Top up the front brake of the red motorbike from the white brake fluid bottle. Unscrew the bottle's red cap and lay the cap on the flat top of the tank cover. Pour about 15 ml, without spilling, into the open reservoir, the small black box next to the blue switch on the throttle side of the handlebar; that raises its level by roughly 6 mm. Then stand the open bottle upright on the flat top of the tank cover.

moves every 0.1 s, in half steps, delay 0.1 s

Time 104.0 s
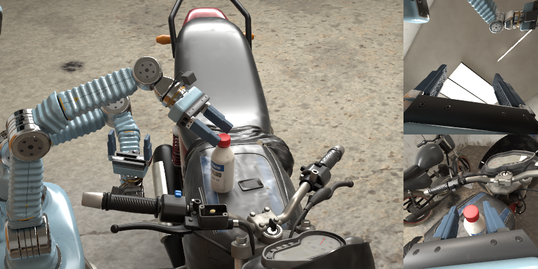C536 R514732569578546456451500413051e396736575 L450779636500400500598500479094e432804707

R504500495
R501498498500500500500
hold
hold
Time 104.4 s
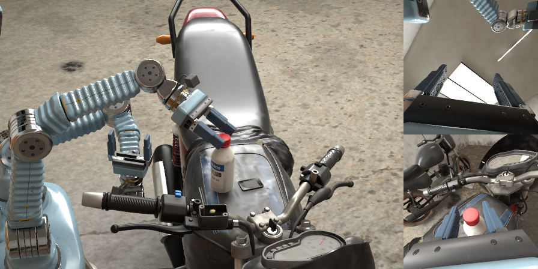C536 R515733568578546457451500413048e398736575 L450779636500400500598500479094e432804707

hold
R496496500500500500460
R496496500500500500460
R497496501500500500460
hold
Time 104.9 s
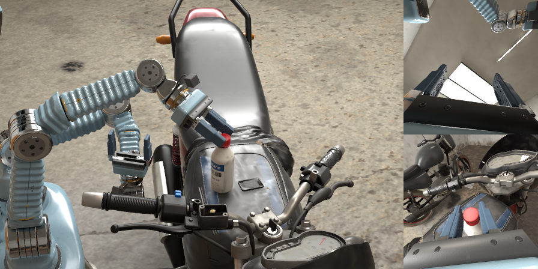C536 R515733568578546457451500413031e398736575 L450779636500400500598500479094e432804707

hold
hold
R495490502
R491482505
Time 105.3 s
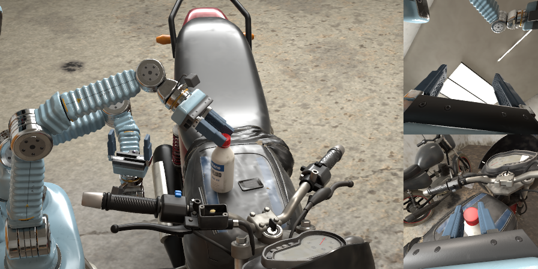C536 R515733568578546457451500413031e398736575 L450779636500400500598500479094e432804707

R482472514501498498500
R475468526501494498500
R458468542500488500500
R444476560500482500500
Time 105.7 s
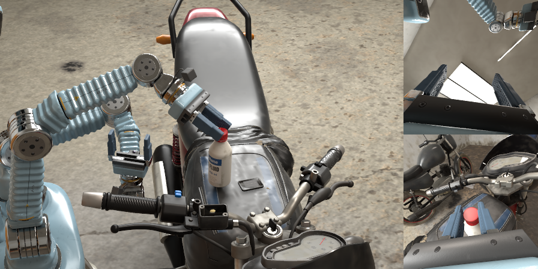C536 R512729572579546459454501411031e396735574 L450779636500400500598500479094e432804707

R430488575498478499500e445496476
R424498584500474500500e432498484
R416502591500470500500e425500490
R413504592500468500500
